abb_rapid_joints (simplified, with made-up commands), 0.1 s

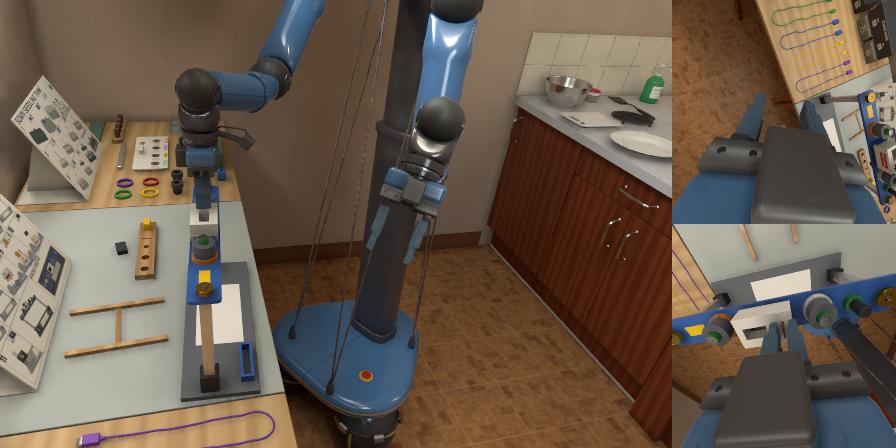R joints -27 48 59 0 -107 61, 624 60 303, 1 0 -100, -57 -83 0, 14. L joints 33 18 116 11 -100 4, 541 465 363, 56 14 -81, 47 -87 18, 51. Torso joints 820. Base. Camera 1109 849 813, -64 -57 -52, -70 71 8
T_ROB_R: MoveAbsJ [-27.0,48.0,59.0,-0.3,-106.7,61.3], v10, fine, tool0;
T_ROB_R: g_MoveTo 14.0;
T_ROB_L: MoveAbsJ [33.2,17.9,116.3,11.4,-100.1,3.6], v10, fine, tool0;
T_ROB_L: g_MoveTo 51.4;
Set_torso [820.0];
Set_base [0.0,0.0,0.0];

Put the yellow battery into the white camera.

T_ROB_R: MoveAbsJ [-25.2,48.4,63.4,-0.2,-111.4,59.5], v300, fine, tool0;
T_ROB_L: MoveAbsJ [33.2,17.9,116.4,11.4,-100.2,3.7], v10, fine, tool0;
Set_base [0.1,0.0,0.0];
